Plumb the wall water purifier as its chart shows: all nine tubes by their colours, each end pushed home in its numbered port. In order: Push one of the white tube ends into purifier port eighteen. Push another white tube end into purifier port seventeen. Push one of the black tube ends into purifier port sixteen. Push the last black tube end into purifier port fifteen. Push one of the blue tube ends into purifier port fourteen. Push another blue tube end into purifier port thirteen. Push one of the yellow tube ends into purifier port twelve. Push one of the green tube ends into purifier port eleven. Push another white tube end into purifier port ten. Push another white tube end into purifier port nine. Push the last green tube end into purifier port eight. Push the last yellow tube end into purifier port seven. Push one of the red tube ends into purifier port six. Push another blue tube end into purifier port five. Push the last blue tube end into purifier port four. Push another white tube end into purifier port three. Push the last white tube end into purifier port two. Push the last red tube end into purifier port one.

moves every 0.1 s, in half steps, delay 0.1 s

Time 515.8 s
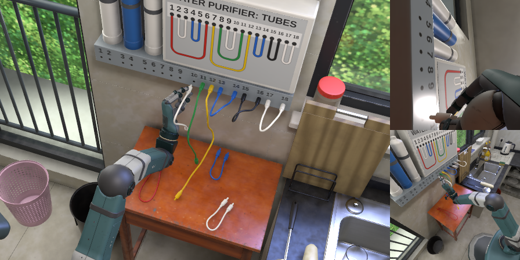C552 R508808534571464561449415510002t516535624i517558626m507545562e458793434

Ri502488496
hold
hold
hold
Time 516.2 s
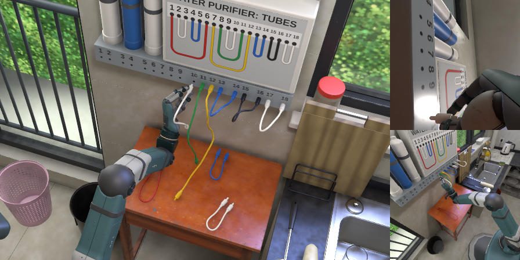C552 R508808534571465561449415510003t516534624i516558626m507545562e458793434

R500500500
hold
hold
hold
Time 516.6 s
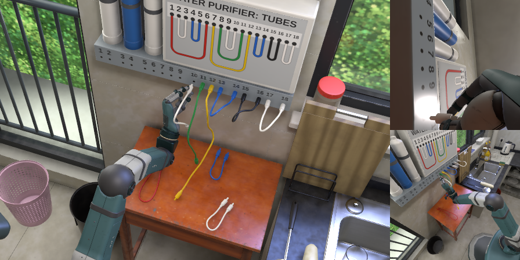C552 R508808534571465561449415510003t516534624i516558626m507545562e458793434

hold
R504498508
R508498513
R508498516
R506500515
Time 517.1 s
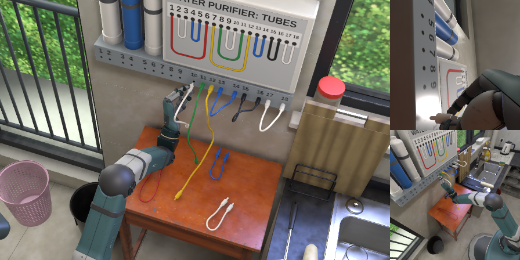C552 R509807535571465561449415510003t516534624i516558626m507545562e459793435

R504500515
R505502514
R503502510
R502502507500500500500t501514496i502485495
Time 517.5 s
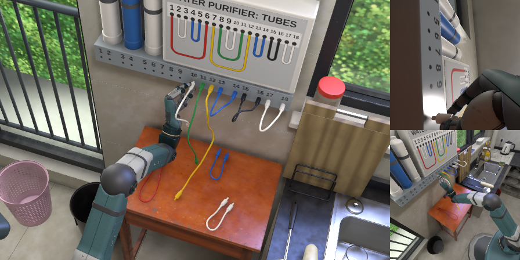C552 R510807538571464561449415509003t515534624i516559626m507545562e460795437

Rt502516495i503483493
Rt502519494i503480492
Rt503521493i504478491
Rt503523491i504477490
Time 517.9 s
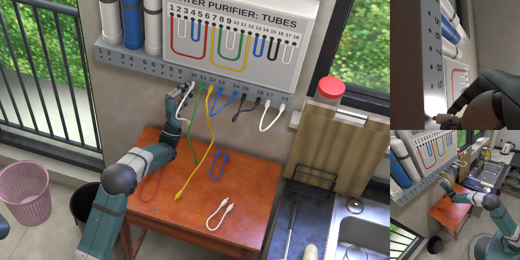C552 R510807538571464561449415509002t515534624i516558626m507545562e460796437

Rt503524490i504476489
Ri503476489
Rt503523491
hold
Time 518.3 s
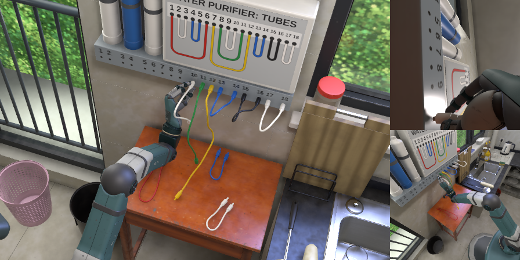C552 R510807539571464561449415509001t515535624i519558626m507545562e460796437

hold
hold
R504502505500498503500
R506502509500496503500t504532485i504467483
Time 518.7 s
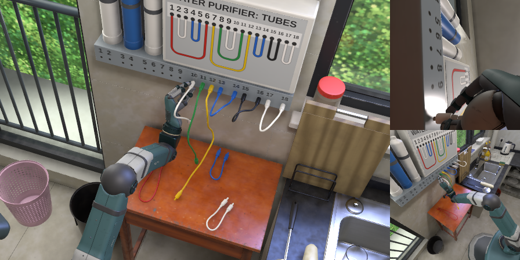C552 R510807539571464561449415509002t515535624i518558626m507545562e460796437

R508506513500496503500t505534483i505465481
R508508516t506535483
R508508516i507465480
R510508517
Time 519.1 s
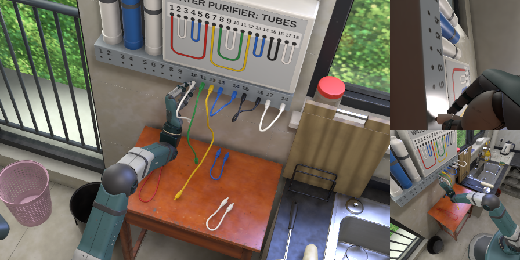C552 R511807540570464562450414507001t513536624i516558626m507545562e460797438

R510508517
R510510517
R509508512
hold
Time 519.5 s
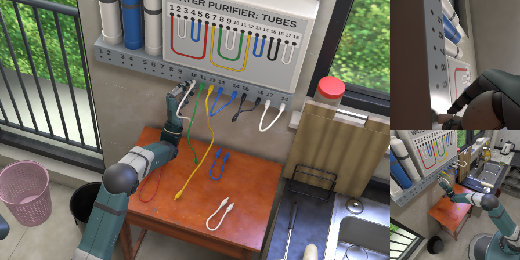C552 R511808541570464562449414506001t512536624i516559626m507545562e461798439

hold
hold
hold
R506506502498498503500
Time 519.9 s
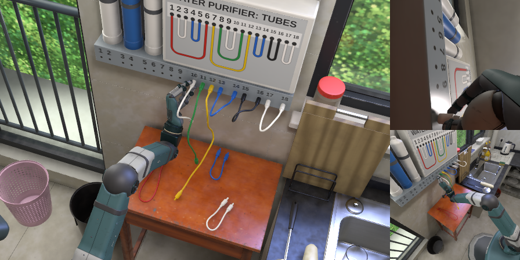C552 R511808541570464562449414506001t512536624i516559626m507545562e461798439

R502506494499496504500t506526489i506472487
R502506494t502509497i502490497
Rt499499500i500501500
Rt499497500i500503500
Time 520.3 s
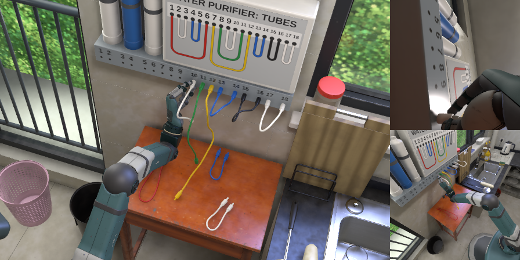C552 R511808541569465563451413505002t514536624i516559626m507545562e461797438

Rt498495500i499504500
Rt500492500i499506499m500499505
Rt502494500m500499504
Ri500503499m500499508
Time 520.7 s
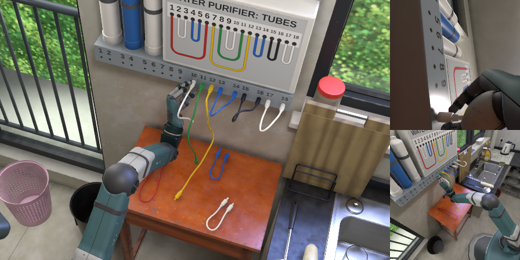C552 R511809540569465563451413506009t512531624i515565626m507545563e461797438

Ri500500499m500500505
Ri500499500
R500500497m500500502
R492504491500498500500m500500502
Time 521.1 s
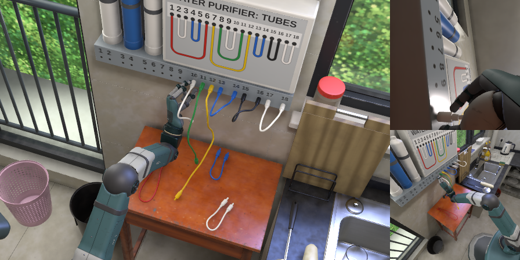C552 R511809540569465563451413506013t515527624i515568625m507544571e461797438

R482510481500496503500t500498500i500501500
R469518469495498504500m499500502
R463526459486500502500
R469532459471506505500m500500502
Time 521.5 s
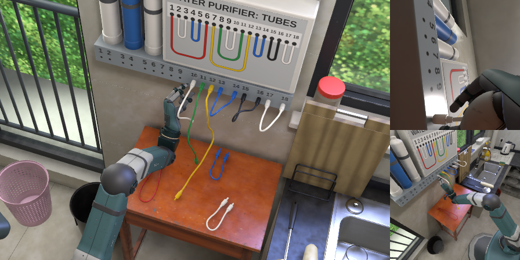C552 R508811537569467565452412506015t515526624i515568625m507544573e459795436

R481534463457508507500m500500501
R491534466444510511500
R497536468439510511500t501499500
R499538469436510512500
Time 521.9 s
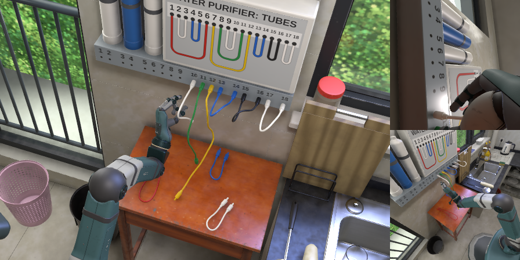C552 R503819529573489567458415533016t515526624i515569625m506544574e453784425

R499538469436508512500
R497534470440506510500
R498532476446504509500
R499528482454502508500
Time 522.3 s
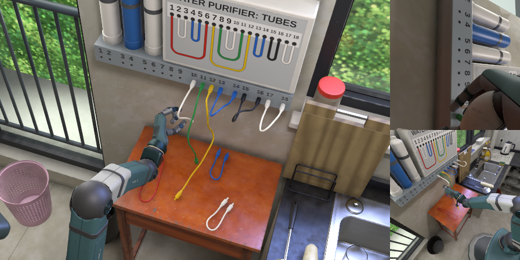C552 R503828523577523560466435568017t515525624i515569625m506544574e446775408

R499522484462500507500
R498514489472500507500
R499508492481500505500
R500506497
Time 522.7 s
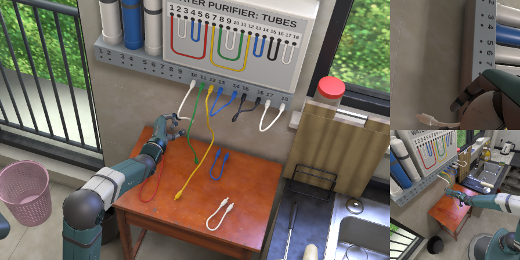C552 R502833519576542550470454583017t515525624i515569625m506544574e443773401

hold
hold
hold
R504502508503500502500
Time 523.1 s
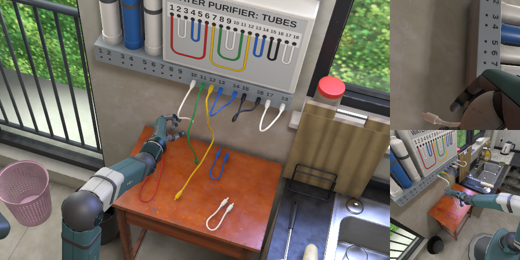C552 R502834519575545549470457585017t515525624i515569625m506544574e442773400

R511506518505502506500
R518512529510502510500
R522516537514504515500
R527518538513504512500
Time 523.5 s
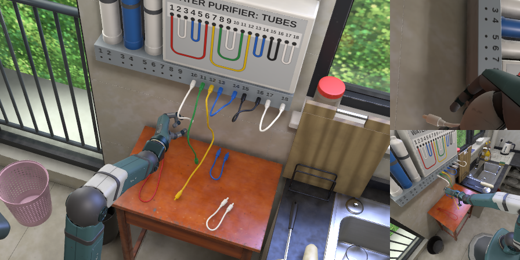C552 R505836523573546550474451583017t515525624i515569625m506544574e444774404

R527518533508504509500
R525516524505502504500
R518512516502502501500
R511506508
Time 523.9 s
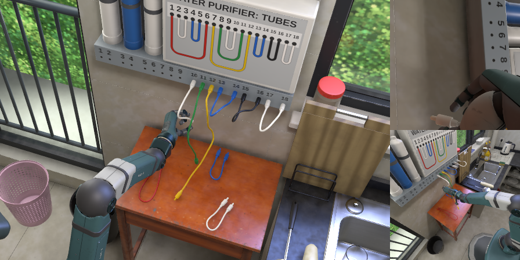C552 R510839529572547551479445581017t515525624i515569625m506544574e449777412

hold
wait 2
R500500500t500504500i500495500
hold
Rt500504500i500495500
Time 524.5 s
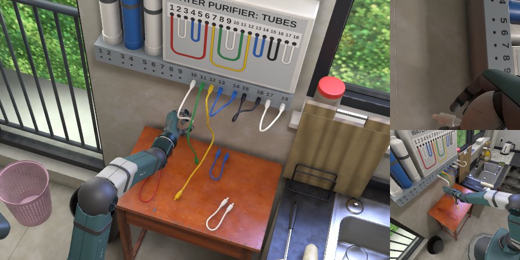C552 R511840530572547551479446581016t515525624i515568625m506544574e449778414

Rt500504500i501495500
Ri501495500
Rt499503500i500495500
Rt499503500i500495500
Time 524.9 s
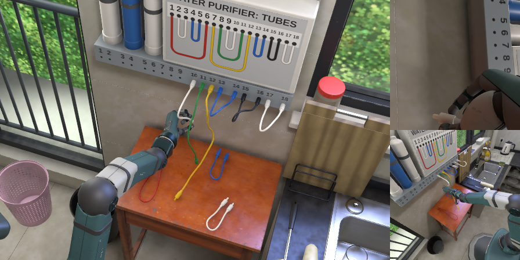C552 R511840530572547551479446581007t516530624i516561626m506544574e449778414

Rt499504500i500495500
Rt501502500i501496499
Rt502509497i502490496m500500498
Rt502516494i503484493m500500497
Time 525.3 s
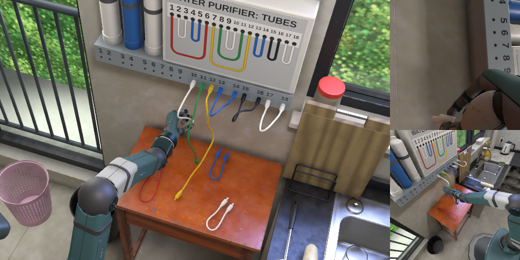C552 R511840530572547551479446581004t515532625i516558626m506544574e449778414

Rt502518493i503484493m500500497
Rt502518494i503484494m500500497
Rm500500497
Ri501483493m500500497
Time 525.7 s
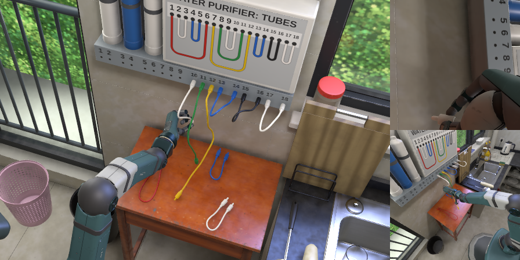C552 R511840530572547551479446581002t515533624i518556625m506544571e449778414

Rm500500497
hold
Rm500500497
hold
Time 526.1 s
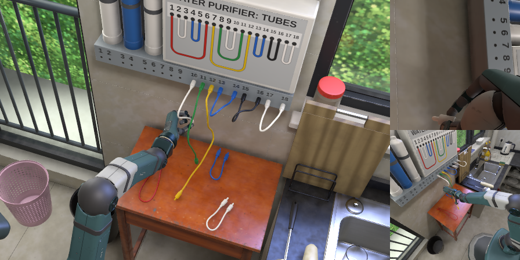C552 R511840530572547551479446581002t515533624i516556625m506544567e449778414

Rt502513496i502487495
Rt501504499i501496499m500500501
Rt500499500i500501500
Rt500497500i500503500
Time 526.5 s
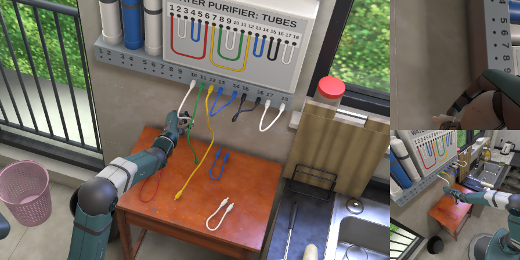C552 R511840530572547551479446581003t515532624i516557626m506544566e449778414

Rt500495500i499505500m500500501
Rt500494500i499508500m500500502
Rt500497500m500501504
Rt501500500
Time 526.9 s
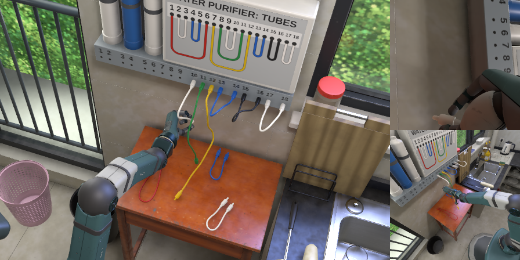C552 R511840530572547551479446581012t515527624i515564625m506544568e449778414

Ri500501500m500500502
R503498500t500501500m500500502
R506498499t500505500i500494500m500499504
Rt500504500
